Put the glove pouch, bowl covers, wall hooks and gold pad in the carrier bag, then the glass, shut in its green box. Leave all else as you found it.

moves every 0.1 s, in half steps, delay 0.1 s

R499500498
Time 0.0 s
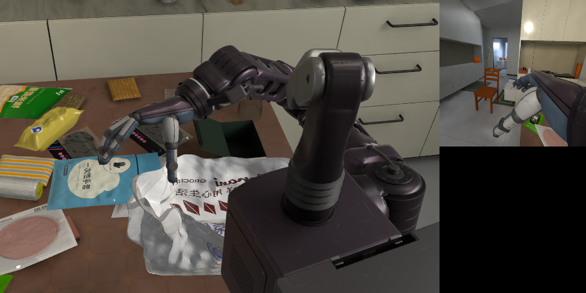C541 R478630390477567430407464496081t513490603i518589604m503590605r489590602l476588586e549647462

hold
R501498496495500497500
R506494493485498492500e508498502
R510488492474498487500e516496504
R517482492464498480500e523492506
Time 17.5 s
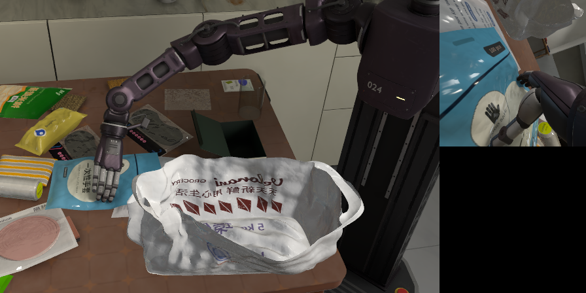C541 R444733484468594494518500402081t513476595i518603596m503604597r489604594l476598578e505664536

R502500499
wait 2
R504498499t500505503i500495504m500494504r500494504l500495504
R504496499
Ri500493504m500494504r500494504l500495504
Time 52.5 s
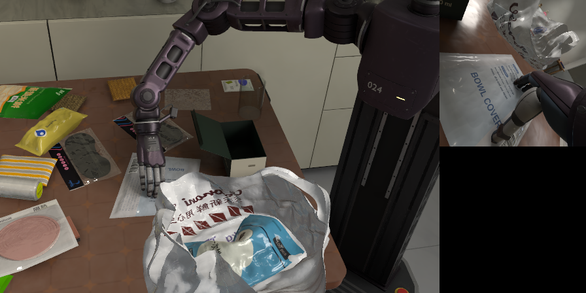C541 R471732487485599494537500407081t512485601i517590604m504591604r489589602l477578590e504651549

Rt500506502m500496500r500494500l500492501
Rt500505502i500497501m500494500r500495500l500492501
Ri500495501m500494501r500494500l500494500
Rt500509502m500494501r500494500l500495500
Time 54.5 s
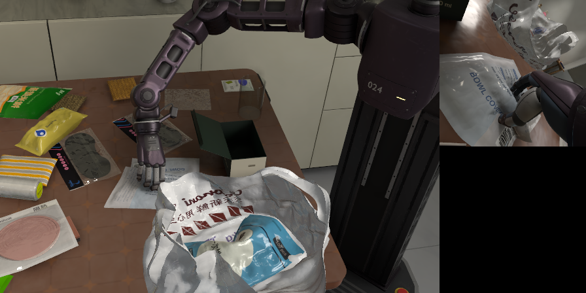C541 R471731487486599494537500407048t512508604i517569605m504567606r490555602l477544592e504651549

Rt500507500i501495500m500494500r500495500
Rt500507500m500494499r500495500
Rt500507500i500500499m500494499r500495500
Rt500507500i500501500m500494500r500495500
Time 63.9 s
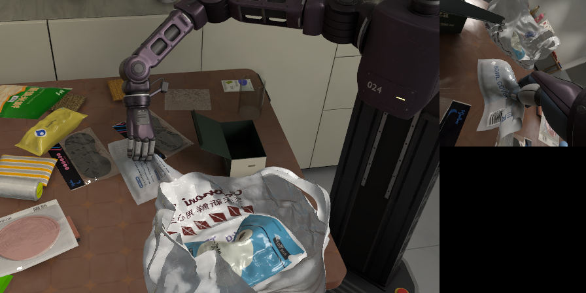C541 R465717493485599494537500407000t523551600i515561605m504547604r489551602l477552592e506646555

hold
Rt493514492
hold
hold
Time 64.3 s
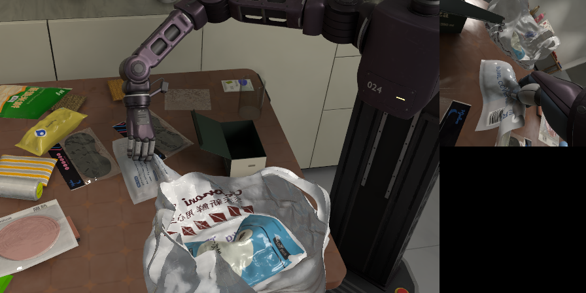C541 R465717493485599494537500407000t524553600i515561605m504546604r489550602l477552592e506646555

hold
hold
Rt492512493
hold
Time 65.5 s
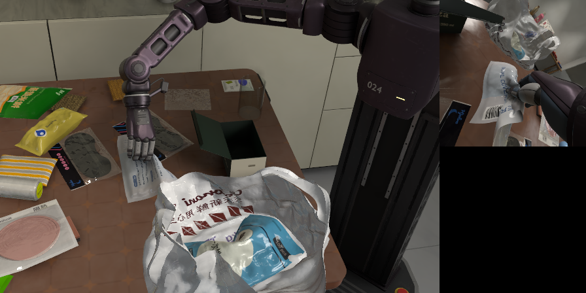C541 R465717493485599494537500407000t527556598i514559604m504544603r489550602l477552592e506646555

hold
hold
hold
hold
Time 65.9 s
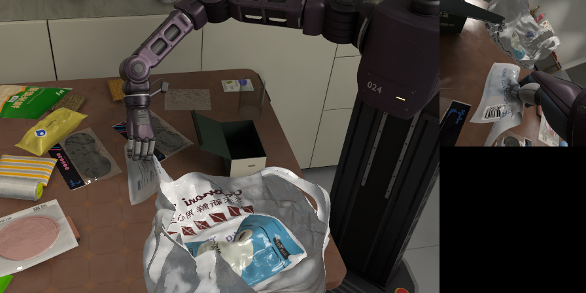C541 R465717493485599494537500407000t527557597i514559604m504543602r489550602l477552592e506646555

Ri503489498
hold
hold
R502494499l500499500
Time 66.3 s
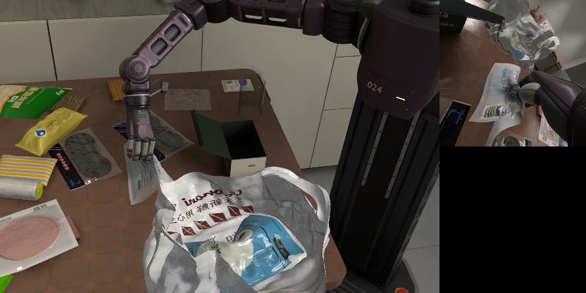C541 R465717493485599494537500407000t528557597i515557604m504542602r489550602l477552592e506646555

R502488499r500499500
R502478499
R504468501
R504454501e503482513
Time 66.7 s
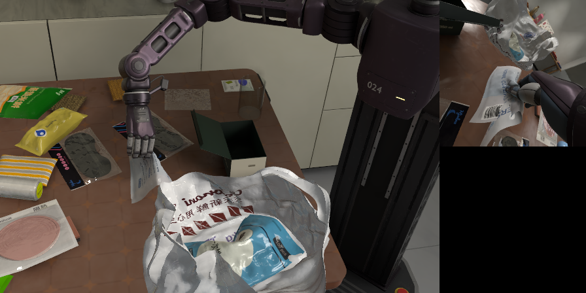C541 R465713493485599494537500407000t529557597i515556604m504542602r489549602l477551592e506644557

R502442500e503478513
R502430499
R502422499
R502416500
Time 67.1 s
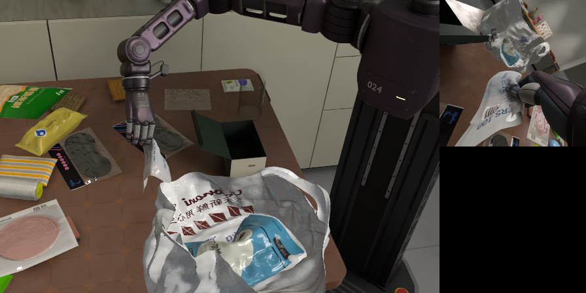C541 R465701493485599494537500407000t529557597i515556604m504542602r489549602l477551592e507640560

R502416500
R502422499
R502432499
R502450499
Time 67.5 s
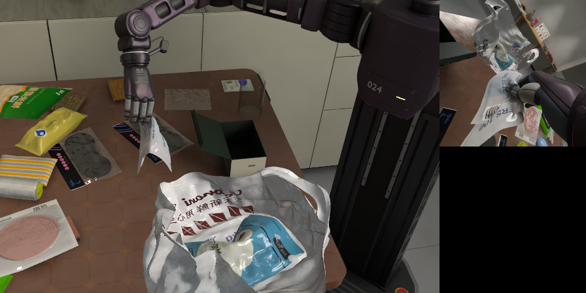C541 R465686493485599494537500407000t529558597i515556604m504542602r489549602l477551592e508638562

R502466499
hold
R502494499
hold
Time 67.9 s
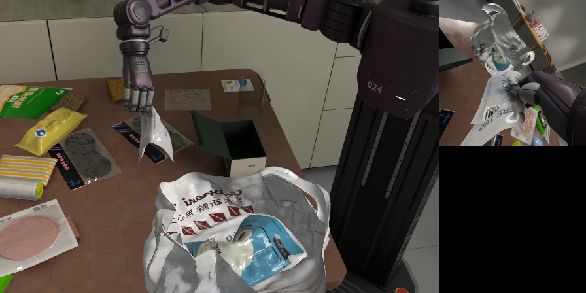C541 R465682493485599494537500407000t529558597i515555604m504542602r489549602l477551592e508637562

hold
hold
hold
hold
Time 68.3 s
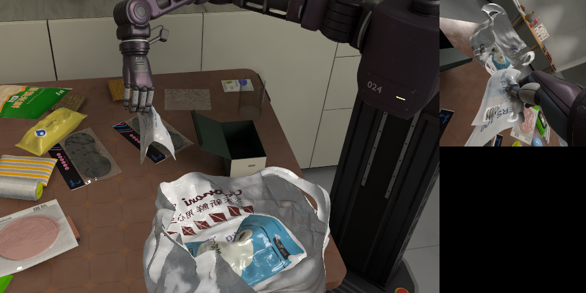C541 R465682493485599494537500407000t529557597i515555604m504542602r489549602l477551592e508637562

hold
hold
hold
hold
hold
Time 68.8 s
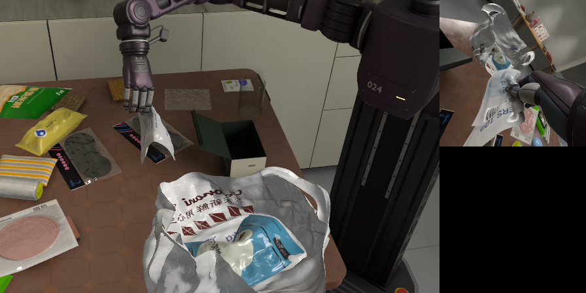C541 R465682493485599494537500407000t529557597i515555604m504542602r489549602l477551592e508637562

hold
hold
hold
hold
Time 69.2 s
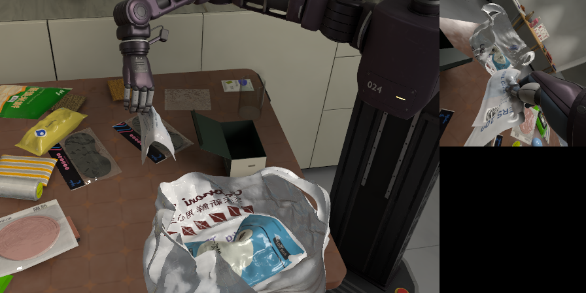C541 R465682493485599494537500407000t529557597i515555604m504542602r489549602l477551592e508637562

hold
Ri502492498
hold
hold
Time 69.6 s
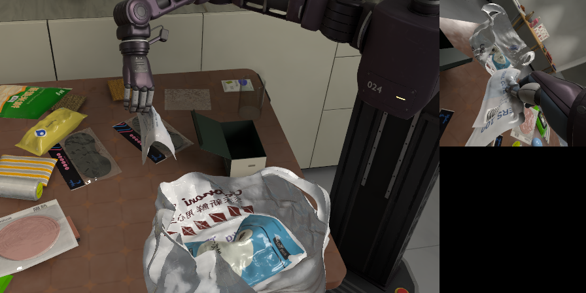C541 R465682493485599494537500407000t529557597i515555604m504542602r489549602l477551592e508637562

hold
hold
hold
hold
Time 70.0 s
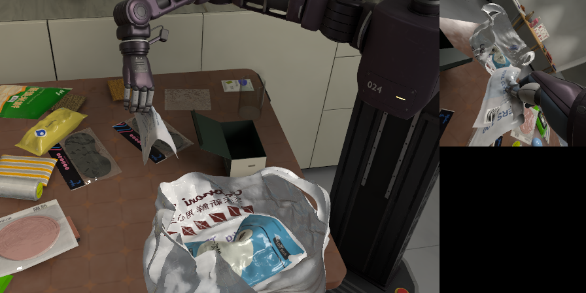C541 R465682493485599494537500407000t528556597i515555604m504542602r489549602l477551592e508637562

hold
hold
hold
hold
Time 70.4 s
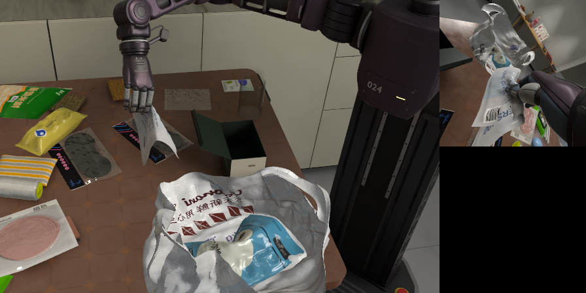C541 R465682493485599494537500407000t528556597i515555604m504542602r489549602l477551592e508637562

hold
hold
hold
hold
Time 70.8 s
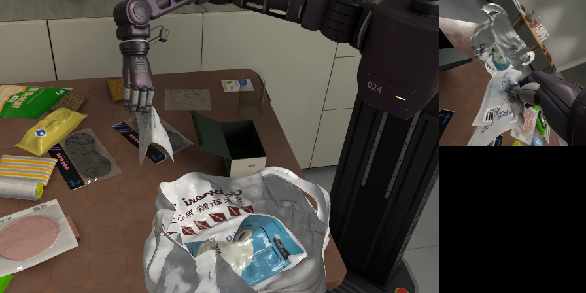C541 R465682493485599494537500407000t528556597i515555604m504542602r489549602l477551592e508637562

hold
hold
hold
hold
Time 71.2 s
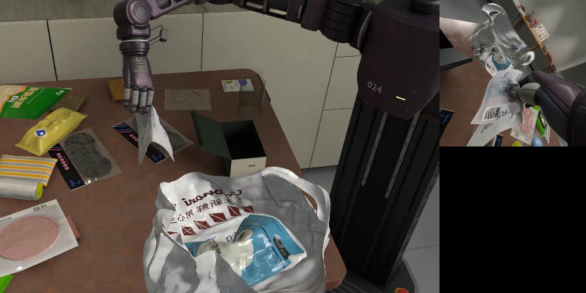C541 R465682493485599494537500407000t528556597i515556604m504542602r489549602l477551592e508637562

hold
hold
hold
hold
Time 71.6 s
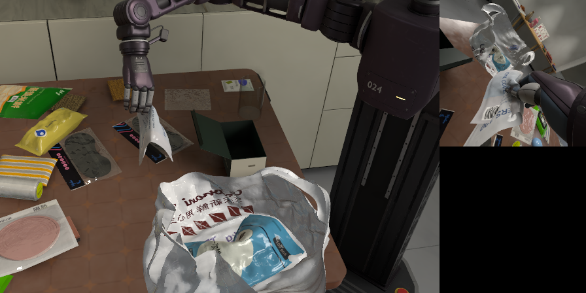C541 R465682493485599494537500407000t528556597i515556604m504542602r489549602l477551592e508637562

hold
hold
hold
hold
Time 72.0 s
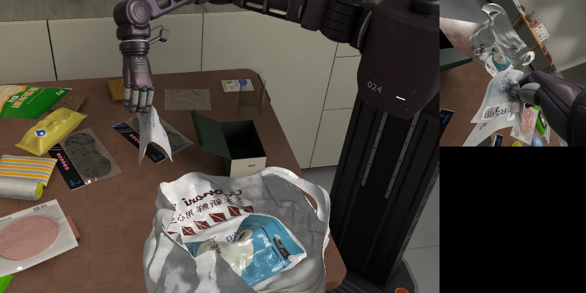C541 R465682493485599494537500407000t528557597i515556604m504542602r489549602l477551592e508637562

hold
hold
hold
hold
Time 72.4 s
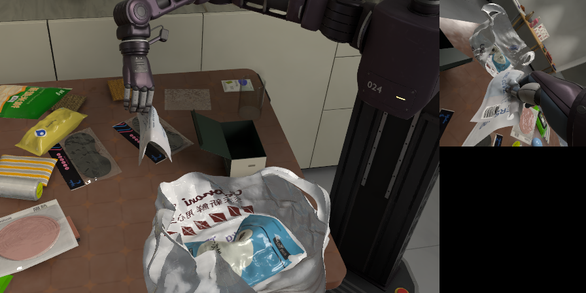C541 R465682493485599494537500407000t528557597i515556604m504542602r489549602l477551592e508637562

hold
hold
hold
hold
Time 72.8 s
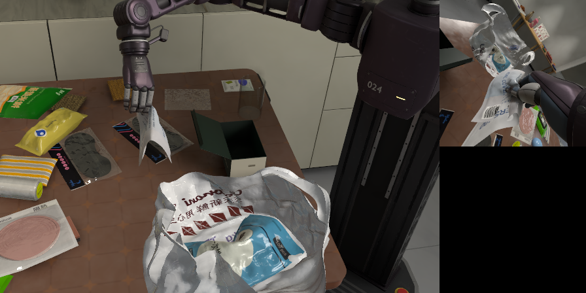C541 R465682493485599494537500407000t528557597i515556604m504542602r489549602l477551592e508637562

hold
R508496494500496500500
R514492485500492500500
R525486473500486500500
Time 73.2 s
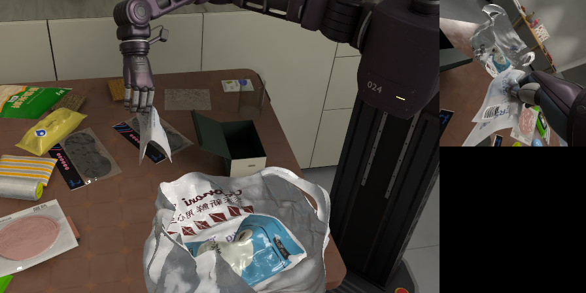C541 R466681492486599494539500408000t528557597i515556604m504542602r489549602l477551592e508637561

R537482462500480500500
R548476448500472500500e489486470
R557470438500468500500e489478464
R561466431500464500500
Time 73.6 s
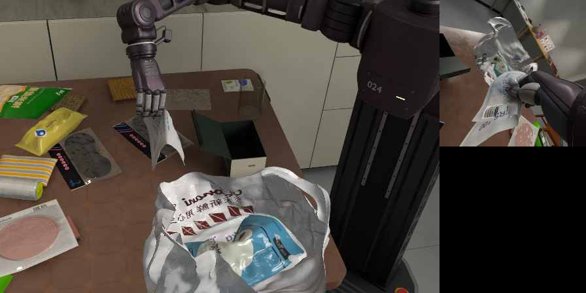C541 R475677482487599491555500416000t528557597i515556604m504542602r489549602l477551592e506634556

R563468429500464500500
R566470428498462500500
R567474430498464500500
R568478428498466500500
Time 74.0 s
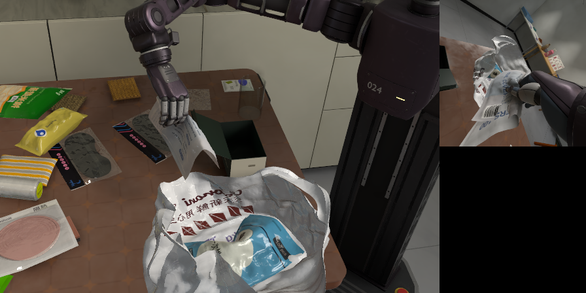C541 R487671468489599488574500432000t528557597i515556604m504542602r489549602l477551592e503631545

R568484428500468500500
R568490428500470500500e494482433
R568494428500470500500
R568496427498472501500
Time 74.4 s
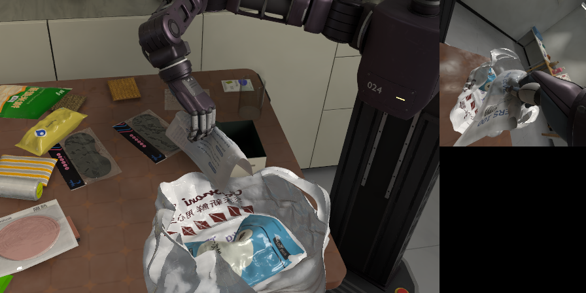C541 R500669454492599486586500449000t528557597i515556604m504542602r489549602l477551592e502628532

R570500427498472500500
R568502428498474500500
R564508434500474500500e510498426
R556518444500478502500e510504435
